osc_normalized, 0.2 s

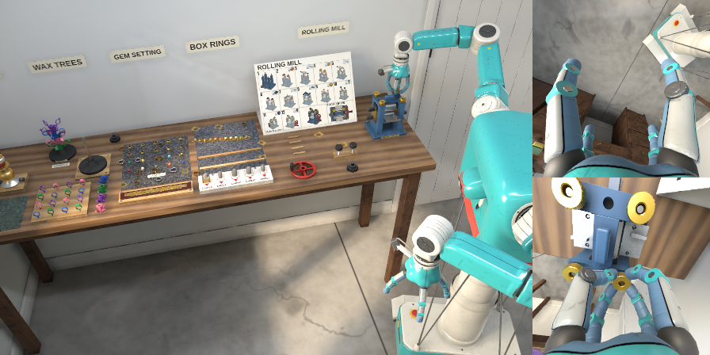R 318 -600 170, -1 1 -100, -27 -96 -1, 18, tips 0 -15 122, 16 0 122, 0 17 122, -16 0 122. L 348 431 227, 1 0 -100, 0 -100 0, 126, tips 0 73 123, 73 0 123, 0 -73 123, -73 0 123. Base. Camera 579 1159 1252, 13 -73 -67, -99 -13 -5

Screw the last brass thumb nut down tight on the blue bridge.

[-0.002, -0.005, -0.001, -0.009, 0.004, -0.581, 0.94, 0.000, 0.000, 0.000, -0.005, 0.000, -0.012, 0.000, -0.009, -0.016, 0.007, 0.000, -0.007, 0.000, 0.000, 0.000, 0.000, 0.000, 0.000, -1.00, 0.000, 0.000, 0.000, 0.000, 0.000, 0.000, 0.000, 0.000, 0.000, 0.000, 0.000, 0.000, 0.000, 0.000, 0.000]
